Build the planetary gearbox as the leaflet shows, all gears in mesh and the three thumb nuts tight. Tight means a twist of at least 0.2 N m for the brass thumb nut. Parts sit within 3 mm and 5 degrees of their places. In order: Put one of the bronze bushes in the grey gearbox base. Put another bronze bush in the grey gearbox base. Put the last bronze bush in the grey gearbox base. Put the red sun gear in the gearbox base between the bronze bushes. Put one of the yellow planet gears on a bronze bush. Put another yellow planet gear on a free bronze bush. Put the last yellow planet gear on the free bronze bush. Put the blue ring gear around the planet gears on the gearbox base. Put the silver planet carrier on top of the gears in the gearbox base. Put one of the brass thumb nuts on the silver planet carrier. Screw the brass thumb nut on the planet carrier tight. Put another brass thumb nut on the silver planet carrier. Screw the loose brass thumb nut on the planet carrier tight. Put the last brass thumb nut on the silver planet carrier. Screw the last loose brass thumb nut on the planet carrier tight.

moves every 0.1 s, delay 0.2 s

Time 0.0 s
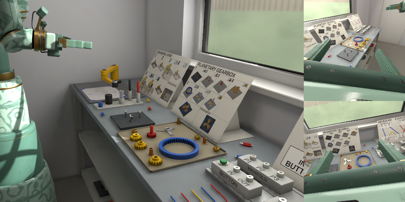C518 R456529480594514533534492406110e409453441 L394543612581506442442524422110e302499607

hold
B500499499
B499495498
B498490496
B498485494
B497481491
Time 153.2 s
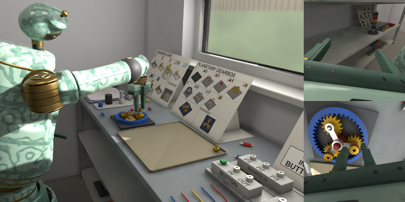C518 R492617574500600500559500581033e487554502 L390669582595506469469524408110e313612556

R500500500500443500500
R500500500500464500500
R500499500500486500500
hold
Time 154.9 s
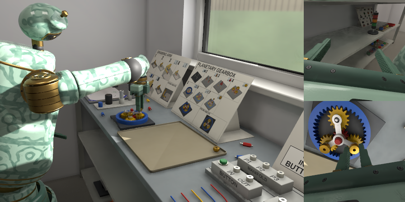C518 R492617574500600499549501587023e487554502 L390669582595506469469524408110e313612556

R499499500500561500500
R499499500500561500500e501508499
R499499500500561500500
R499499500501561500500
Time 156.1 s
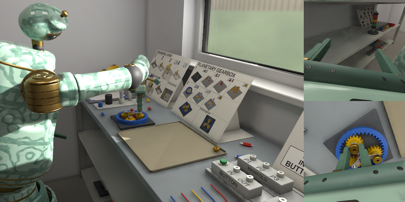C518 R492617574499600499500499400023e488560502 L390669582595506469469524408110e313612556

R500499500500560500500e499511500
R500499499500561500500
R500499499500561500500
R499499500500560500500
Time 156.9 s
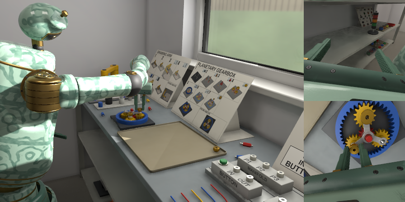C518 R492617574499600499401499516023e487566502 L390669582595506469469524408110e313612556

hold
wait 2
R499499500500500500514
R499499500500500500511
hold
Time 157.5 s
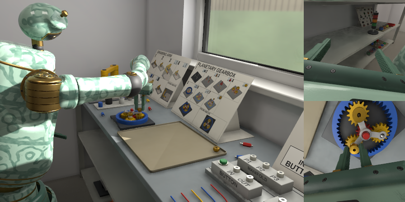C518 R492617574499600499404499528023e487567502 L390669582595506469469524408110e313612556

R500500499
R500500499500487500500
R500500500500464500500
R500499500501446500500
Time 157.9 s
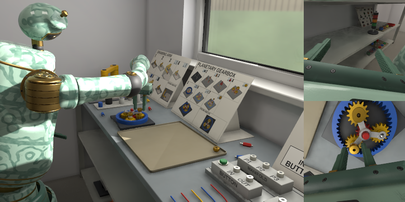C518 R492617574499600499404499528034e487567502 L390669582595506469469524408110e313612556

R499499500500440500500
R500499499500439500500
R500499500500440500500
R500499499500440500500
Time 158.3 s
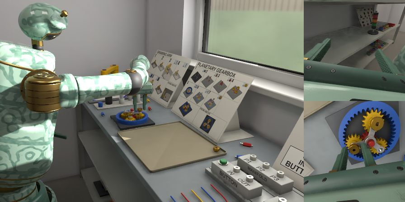C518 R492617574499600500404499473034e488564502 L390669582595506469469524408110e313612556

R500499499500440500500
R500499500501440500500
R500499500501440500500
R499500500500439500500e500497500
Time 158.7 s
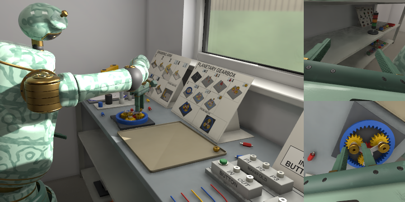C518 R492617574500600499468499405034e488560502 L390669582595506469469524408110e313612556

R499499500500439500500
R499499500500439500500
R500499499500440500500
R500500500500439500500
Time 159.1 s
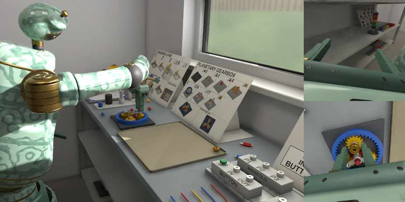C518 R492617574499600500553500415034e488559502 L390669582595506469469524408110e313612556

R500499500500440500500
R500499500500440500500
R500499500500440500500
R500499500500439500500
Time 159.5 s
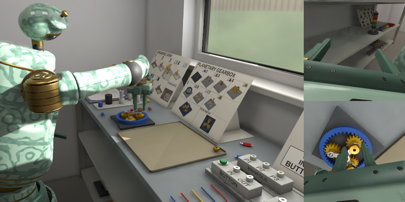C518 R492617574500600500599500486034e488556502 L390669582595506469469524408110e313612556

R500499500500440500500
R499500499500439500500
R499500500500439500500
R500499499500440500500
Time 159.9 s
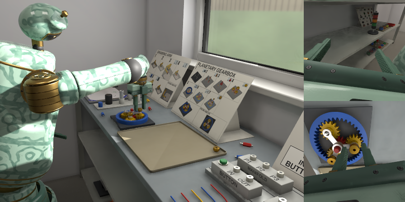C518 R492617574500600500575500567034e487554502 L390669582595506469469524408110e313612556

R500499500500440500500
R500499500500453500500
R499499500500475500500
hold
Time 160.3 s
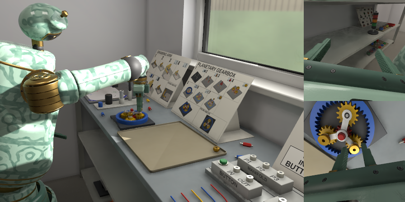C518 R492617574500600500497500600034e487552502 L390669582595506469469524408110e313612556

hold
hold
R500500500500500500467
hold
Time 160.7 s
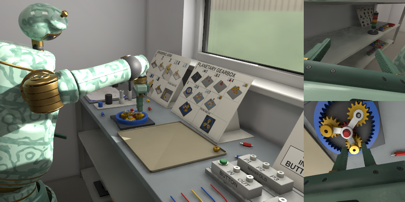C518 R492617574500600500475500597034e487552502 L390669582595506469469524408110e313612556

hold
hold
R500500500500513500500e501505500
R500500500500537500500
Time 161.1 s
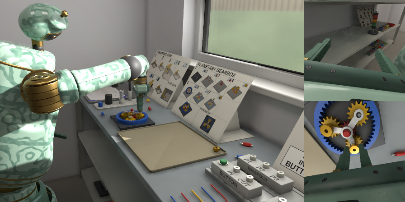C518 R492617574500600500475500597023e487552502 L390669582595506469469524408110e313612556

R500500500500554500500
R500500500500560500500
R500500500500560500500
R500499500500560500500
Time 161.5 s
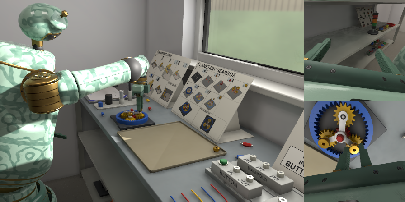C518 R492617574500600500530500595023e487553502 L390669582595506469469524408110e313612556

R500499500501561500500
R500499500501561500500
R500499500500561500500
R499499500500560500500
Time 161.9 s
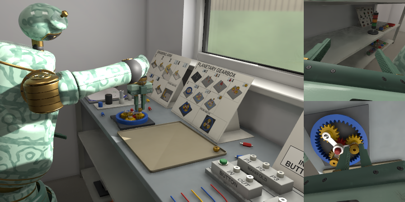C518 R492617574500600500592500538023e487554502 L390669582595506469469524408110e313612556

R499499500500561500500e501508499
R499499500500560500500
R499499500500561500500
R499499500501561500500
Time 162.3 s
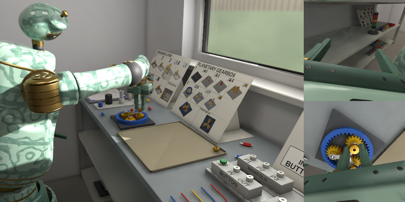C518 R492617574500600499589500454023e488556502 L390669582595506469469524408110e313612556

R499499500500560500500
R499499500500560500500
R499499500500561500500
R499499500500560500500
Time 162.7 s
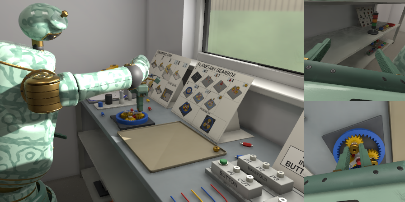C518 R492617574500600500522500402023e488559502 L390669582595506469469524408110e313612556

R499499500500561500500
R499499500500561500500
R499499500500560500500e499511500
R499499500501560500500
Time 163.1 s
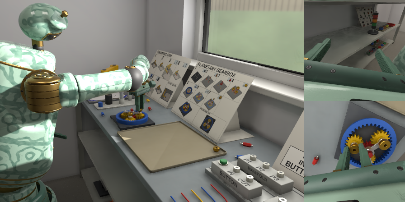C518 R492617574500600499439499421023e488561502 L390669582595506469469524408110e313612556

R499499500501560500500
R499499500501560500500
R499499500500547500500
R499499500500524500500
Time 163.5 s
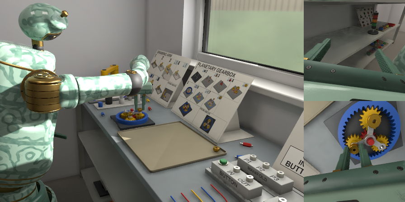C518 R492617574500600500400500496023e488565502 L390669582595506469469524408110e313612556

hold
hold
hold
R500499500500500500515
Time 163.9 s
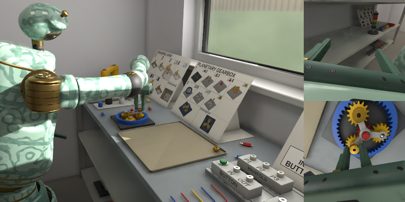C518 R492617574500600500404500528023e487567502 L390669582595506469469524408110e313612556

R500499500500500500511
hold
R500500499
R500500499500487500500
R500500499500464500500
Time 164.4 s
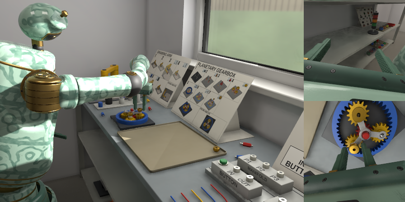C518 R492617574500600500404500528034e487567502 L390669582595506469469524408110e313612556

R500499500500447500500
R499499500500440500500
R499499500500439500500
R500499499500439500500
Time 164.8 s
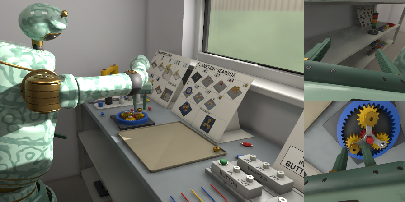C518 R492617574500600500401500484034e488565502 L390669582595506469469524408110e313612556

R500499499500440500500
R500500500500440500500
R499499500500440500500
R499499500500440500500
